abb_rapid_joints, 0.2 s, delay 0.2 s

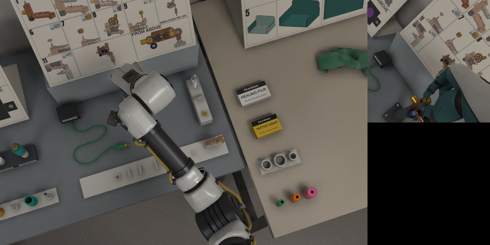R joints 32 27 82 22 -78 5, 580 -431 219, 0 0 -100, 99 -16 0, 1, tips 15 35 124, 17 58 126, 7 45 63, -10 42 56, -21 42 51. Torso joints 451. Base. Camera 200 -209 1327, 19 -22 -96, -75 -66 0
MoveAbsJ [32.4,27.1,81.6,22.2,-77.9,4.5], vmax, fine, tool0;
g_MoveTo 1.1;
Set_thumb [15.2,35.3,123.6];
Set_index [16.7,58.1,125.6];
Set_middle [6.6,44.8,62.9];
Set_ring [-10.0,42.4,56.0];
Set_little [-21.5,41.5,51.3];
Set_torso [451.1];
Set_base [0.0,0.0,0.0];

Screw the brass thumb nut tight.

MoveAbsJ [32.3,26.6,81.9,20.4,-78.1,6.7], vmax, fine, tool0;
g_MoveTo 0.0;
Set_thumb [18.2,48.7,119.3];
Set_index [18.7,41.7,119.6];
Set_middle [6.6,44.9,62.9];
Set_ring [-10.5,42.0,56.3];
Set_little [-21.1,41.5,51.3];
Set_base [0.0,-0.1,0.0];
